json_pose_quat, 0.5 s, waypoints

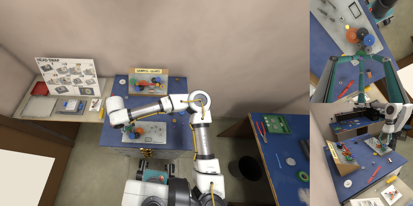R 363 223 73, 0 0 -100, -52 85 0, 9, tips 0 -12 199, 9 5 199, -9 5 199. Base. Camera 113 7 906, 47 6 -88, 13 -99 0
{"arm": {"position": [0.363, 0.223, 0.073], "rotation": [0.000, 0.272, -0.962, -0.001], "gripper": 0.009, "thumb": [0.000, -0.012, 0.199], "index": [0.009, 0.005, 0.199], "middle": [-0.009, 0.005, 0.199]}, "base": [0.000, 0.000, 0.000]}

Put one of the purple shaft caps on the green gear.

{"arm": {"position": [0.364, 0.224, 0.065], "rotation": [0.001, 0.272, -0.962, -0.002], "gripper": 0.000, "thumb": [0.000, -0.002, 0.195], "index": [-0.001, -0.005, 0.194], "middle": [0.003, -0.003, 0.194]}}
